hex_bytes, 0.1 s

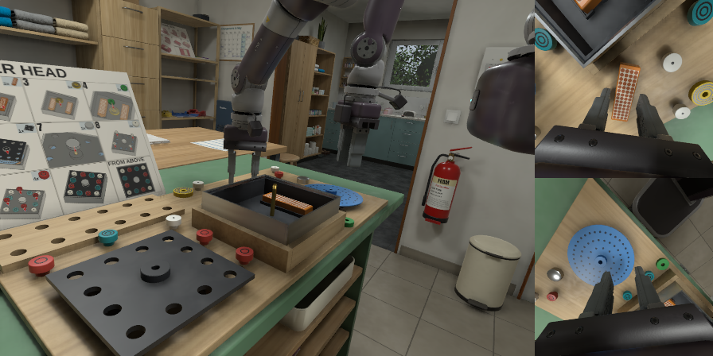R 193 134 658, -1 100 0, 29 0 -96, 35. L -39 211 687, 1 100 0, -100 1 -9, 42. Base. Camera 262, 3 28 96, 100 -9 0

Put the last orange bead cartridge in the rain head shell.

800800800800800800A1180080183F8008008008E4800800800
